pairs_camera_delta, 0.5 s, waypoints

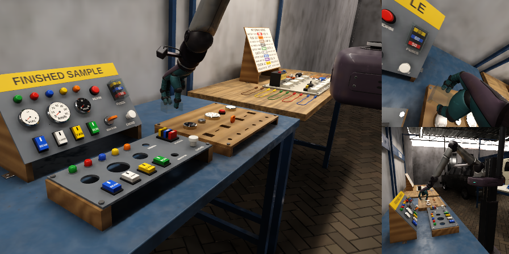R -62 -81 972, -4 94 33, -56 -29 78, 36, tips 15 21 124, 24 72 125, 7 73 125, -10 42 57, -22 41 51. Base. Camera 335, 4 -94 -33

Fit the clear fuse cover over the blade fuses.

position x=-1 y=-3 z=-42 rotation rx=-0.7 ry=+23.1 rz=+8.2 grip=-15 thumb thumb_x=+4 thumb_y=+38 thumb_z=-14 index index_x=-3 index_y=-20 index_z=-6 middle middle_x=-1 middle_y=-20 middle_z=-7 ring ring_x=+0 ring_y=+0 ring_z=+0 little little_x=+0 little_y=+1 little_z=-1 | base forward=+0 left=+0 turn_left=+0.0
